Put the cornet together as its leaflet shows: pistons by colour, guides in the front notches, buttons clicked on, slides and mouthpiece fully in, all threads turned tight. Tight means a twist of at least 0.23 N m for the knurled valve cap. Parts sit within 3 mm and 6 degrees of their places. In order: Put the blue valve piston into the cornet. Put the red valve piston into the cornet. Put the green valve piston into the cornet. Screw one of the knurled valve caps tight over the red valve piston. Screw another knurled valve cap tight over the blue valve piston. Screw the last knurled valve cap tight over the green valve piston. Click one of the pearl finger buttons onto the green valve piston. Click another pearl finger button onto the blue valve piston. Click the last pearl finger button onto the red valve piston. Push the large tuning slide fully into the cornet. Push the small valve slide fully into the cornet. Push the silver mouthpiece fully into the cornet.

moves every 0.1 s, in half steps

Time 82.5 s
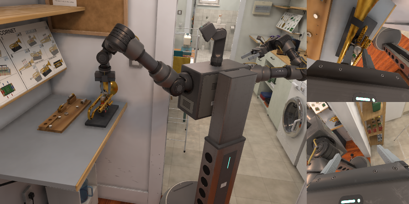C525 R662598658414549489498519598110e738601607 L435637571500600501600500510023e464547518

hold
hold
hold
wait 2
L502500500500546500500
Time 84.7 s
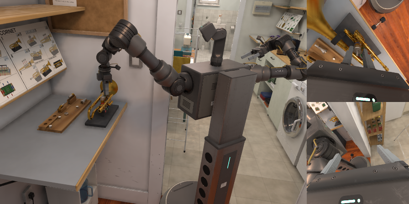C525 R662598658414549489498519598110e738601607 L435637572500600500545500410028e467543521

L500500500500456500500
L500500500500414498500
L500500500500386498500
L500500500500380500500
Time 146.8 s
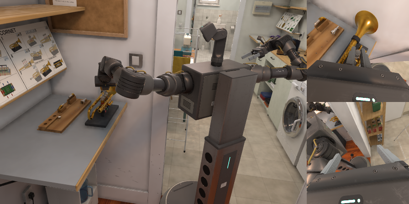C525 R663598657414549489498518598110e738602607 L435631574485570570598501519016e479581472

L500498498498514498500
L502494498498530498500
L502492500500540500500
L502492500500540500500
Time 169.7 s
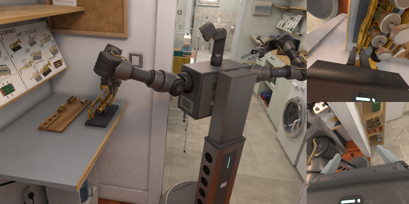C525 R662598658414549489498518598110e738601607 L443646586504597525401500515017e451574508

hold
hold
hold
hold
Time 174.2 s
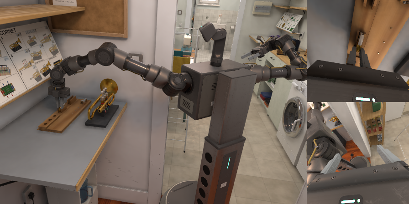C525 R662598657414549489498518598110e738602608 L369660565493600501598507484012e442574554

hold
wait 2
L504468498
L512436495
L537416484500500498500
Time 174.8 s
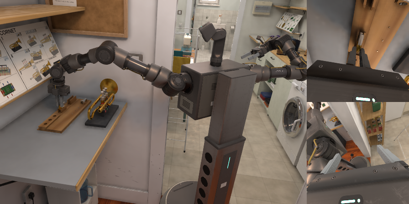C525 R662598658414549489498519598110e738602608 L369655564493600502598508484012e444570553

L566422468
L589432454500500496500
L601442447
L606450443498500494500
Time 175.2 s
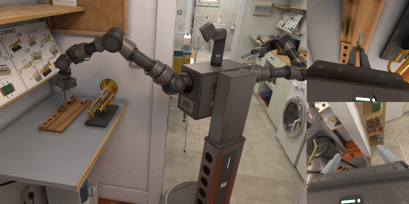C525 R663598657414549489498519598110e738602608 L384642557494600502598506484012e455552545

L608454443498498494500e571424425
L608460443e568444407
L610464443500500496500e567460391
L612470438500500494500e569474387
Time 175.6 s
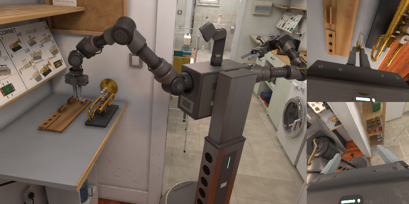C525 R662598658414549489498519598110e738601608 L404634546496600501599504484012e468540528

L612478440e564488383
L607496445498500494500e554510382
L597516451e537534385
L566548468498500496500e502560402
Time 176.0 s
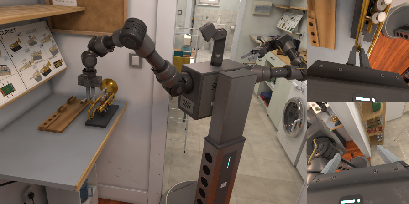C525 R663598657414549489498519598110e738601608 L425632535498600501599502485012e479541505

L533574486e472568436
L510584497
L502572502
L502542502
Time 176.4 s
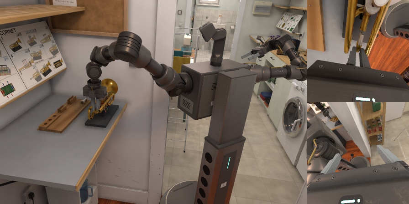C525 R662598657414549489498518598110e738601607 L429646533500600500599500485012e474552496

hold
hold
hold
hold
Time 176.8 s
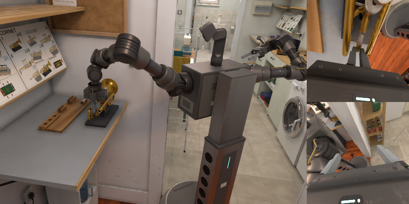C525 R663598657414549489498518598110e738601607 L429648534499600500599501485012e473553496

hold
hold
L500500502
L500502504500498498500
L501502508
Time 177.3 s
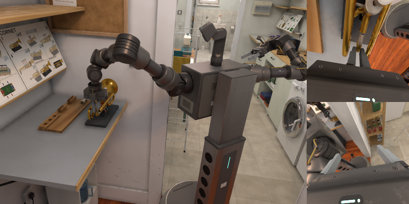C525 R662598657414549489498518598110e738601607 L429649534500600500599500485012e473553496

L501502510
L501500508
hold
hold
hold
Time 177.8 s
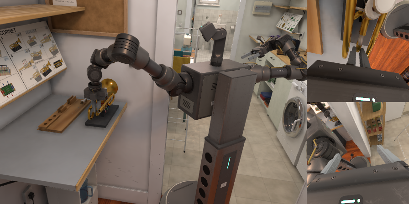C525 R662598657414549489498518598110e738601607 L429649535500600500599500485012e472553497

L503500512
L504500524
L504500528
L504500526
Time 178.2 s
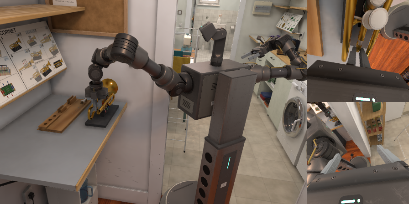C525 R662598658414549489498518598110e738601607 L430649539500600500599500485012e471553498

L503500522
L503500518
hold
hold
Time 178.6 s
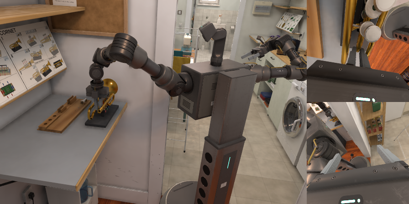C525 R662598657414549489498518598110e738601607 L430649542500600500599500486012e469553500

hold
hold
L502500500500500500510
L502500500500500500504
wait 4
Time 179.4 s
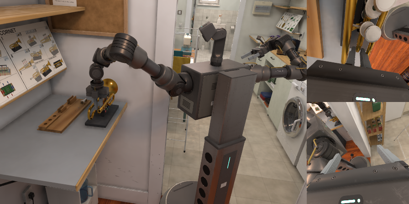C525 R662598657414549489498518598110e738601607 L430649542500600500599500485015e470553499

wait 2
L500466504
L497432508500500500531
L491400521504500500500
L482396533508502499500e520466523
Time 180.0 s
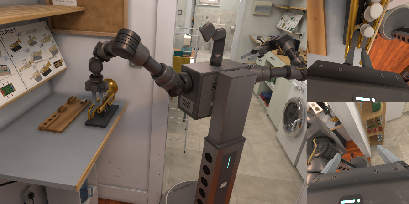C525 R662598657414549489498518598110e738601607 L430638543500600501599500485028e473548501

L464412557510502497500e490484537
L445442576510500497500e466494558
L432480591510500497500e449504574
L428510597510500497500
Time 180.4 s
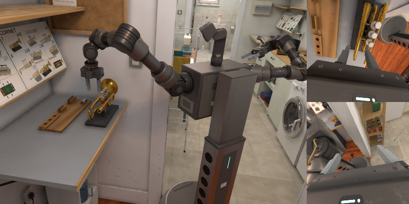C525 R662598657414549489498518598110e738601607 L421625556502600507599500485046e469545511

L432532597510502499500
L436546590510500499500
L436556586512500499500
L435564582512500499500
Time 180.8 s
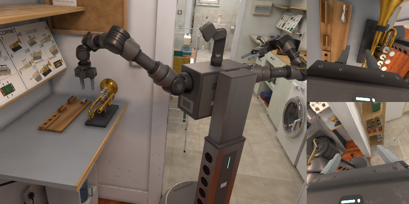C525 R663598658414549489498518598110e738601607 L408633574503599514599499484046e458551526

L439572580512500499500
L443576576510500499500
L448578570512500499500
L454576559512500501500
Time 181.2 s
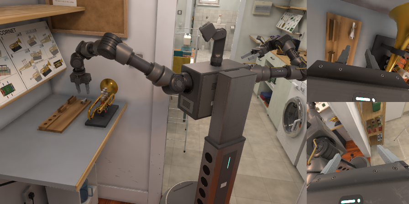C525 R662598658414549489498518598110e738601607 L397647589505598520599499483046e448562539

L467570542510500501500
L480558525508500501500
L493534511
L498514502
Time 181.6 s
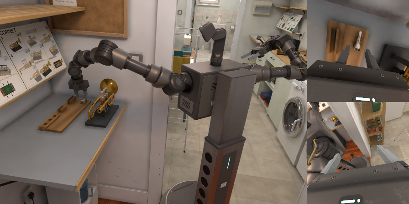C525 R662598658414549489498518598110e738601607 L393658595505597525599499483046e444570543

hold
hold
hold
hold
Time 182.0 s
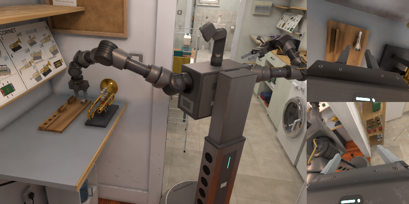C525 R663598658414549489498519598110e738601607 L393658595504597525599500484046e444570543

hold
hold
L500512502500500500494
L500526502
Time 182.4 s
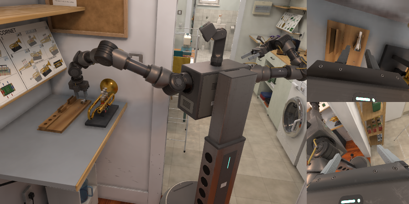C525 R663598657414549489498518598110e738601607 L393659595504597525599500483046e443571543

L500534502
L498530500502498500500
L500524500
L500516500
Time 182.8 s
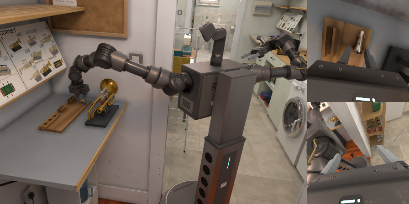C525 R662598657414549489498518598110e738601607 L393665596504596526599500484040e442574543

hold
L500502500
hold
L500500500500500500460
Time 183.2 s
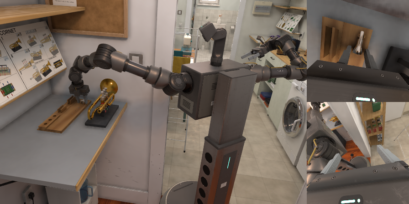C525 R662598658414549489498519598110e738601607 L393666596504596526599500484040e442574543

hold
hold
hold
hold
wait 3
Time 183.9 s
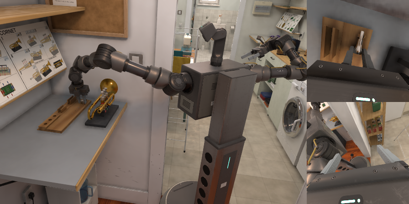C525 R662598657414549489498518598110e738601607 L393666596504596526599500484026e442574543

L502468494500500502500
L505436484500500504500
L515412461501500508500
L528412432501500510500
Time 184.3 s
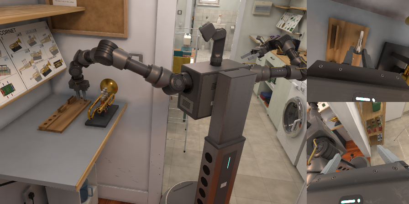C525 R662598658414549489498519598110e738601607 L394654591500596526599504484026e445568538

L536424411503500512500
L540438401503500510500
L541452397501500510500
L541458395501500510500
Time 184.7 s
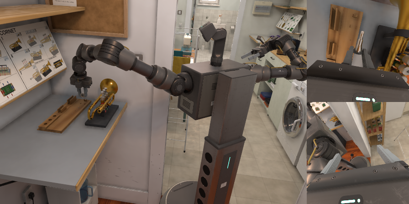C525 R662598657414549489498518598110e738601607 L402642572493596528598512485026e454562516

L545464393501500510500
L547468391501500510500
L547474389501500510500
L547478387501500510500
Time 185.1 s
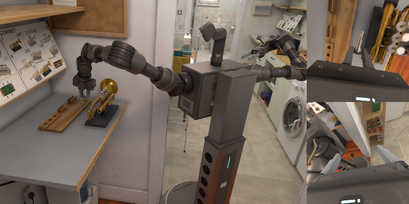C525 R662598657414549489498519598110e738601607 L410636552486594530597519485026e468560495

L547482389501500510500
L547486389501500512500
L549490389501500512500
L551496388501500510500e599516427
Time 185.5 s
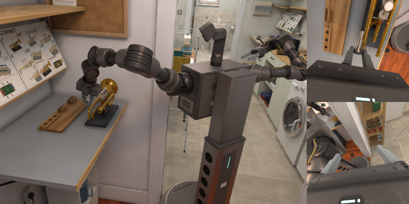C525 R662598657414549489498519598110e738601608 L419634530478593531595527485026e486559479

L551504390501500510500e593544424
L549516397501500510500e585576418
L544536413501500512500e573596423
L540550435501500510500e558590440
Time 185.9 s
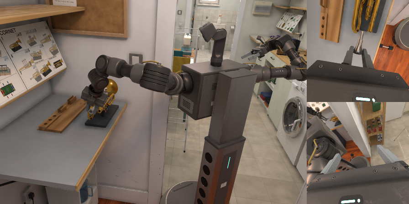C525 R662598657414549489498518598110e738601608 L429638512471590532593534485026e503571464

L528548476501500508500
L515534511
L505516522500500502500
hold
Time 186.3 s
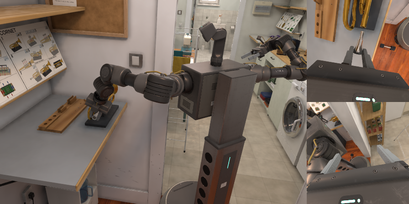C525 R662598658414549489498519598110e738601607 L431644512469590532592537485026e507580459

hold
hold
hold
hold
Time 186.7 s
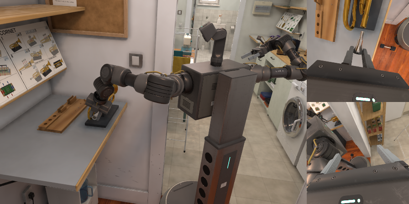C525 R662598657414549489498518598110e738601607 L431644512469589532592537486026e507580459

hold
hold
L500500506
L501502512500498502500
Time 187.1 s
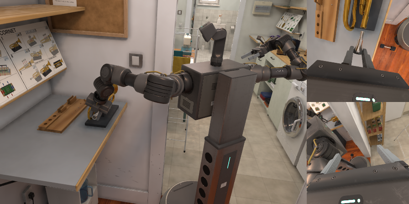C525 R662598657414549489498518598110e738601607 L431644513469589532592537486026e507580459

L503502516
L503500514
hold
L500500504
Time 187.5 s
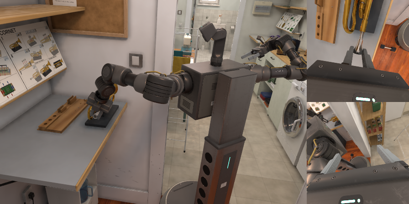C525 R662598658414549489498518598110e738601607 L432644515468589532592538486026e506580459

hold
hold
hold
L503498510
L503498518
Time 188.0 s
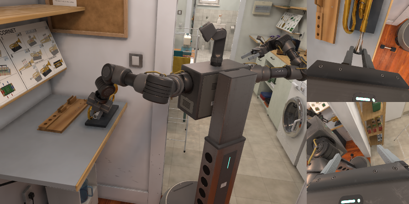C525 R662598657414549489498518598110e738601608 L432645515468589532592538486026e506580459

L504500524
L503500522
L503500518
L503500514
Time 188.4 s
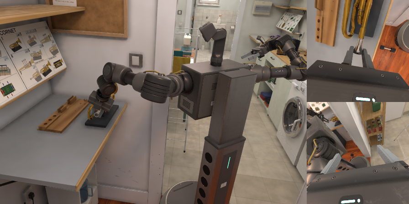C525 R662598658414549489498519598110e738601607 L432645520468589532592538486026e504580460

L503500510
hold
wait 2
L502500504
L502500502500502500510
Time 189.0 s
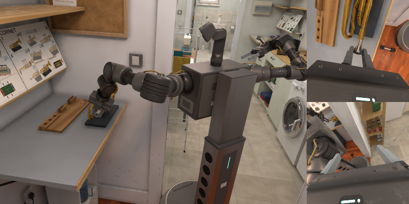C525 R662598657414549489498518598110e738601608 L433644520467589531592538487026e504580460

L502500500500502500509
hold
hold
hold
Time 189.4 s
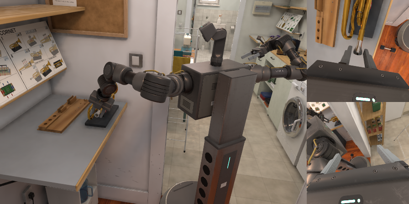C525 R663598658414549489498519598110e738601607 L433644520468589531591538486035e504580460

hold
hold
L509472491e510510493
L521442489500500500540e522500495
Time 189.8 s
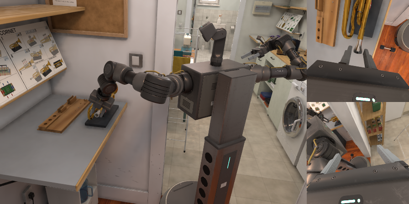C525 R662598658414549489498519598110e738601607 L434642519468589532591538486035e504580460

L529418508500500500540e520476503
L531418542500500498540e501456516
L529422576500500498540e471466520
L526430592500500500540e456466529
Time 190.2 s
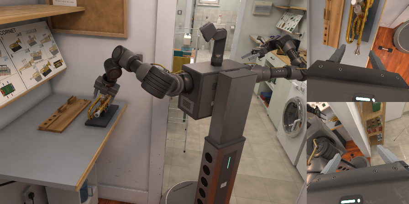C525 R663598657414549489498518598110e738602607 L440626528468589531592538486079e505575462

L523438599500500500528
L520448593
L517462581
L514478565
